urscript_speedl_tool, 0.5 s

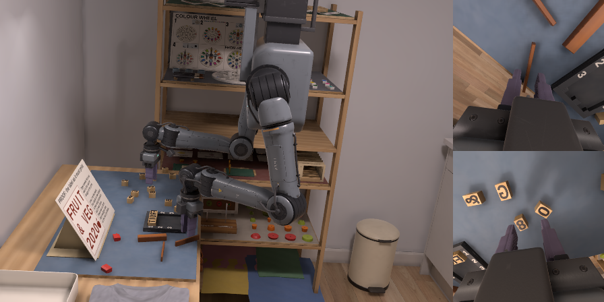R -251 834 1939, 0 100 0, 18 0 98, 42. L -69 859 1566, 0 100 0, -61 0 79, 26. Base. Camera 920, 3 33 94, 100 -8 0

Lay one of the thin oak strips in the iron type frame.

speedl(in_tool([0.000, 0.000, 0.000, 0.00, 0.00, 0.00]), a=5) # right
rq_move(141) # right
speedl(in_tool([-0.002, 0.000, 0.056, 0.00, 0.00, 0.00]), a=5) # left
rq_move(185) # left
set_base([0.000, 0.000, 0.000])
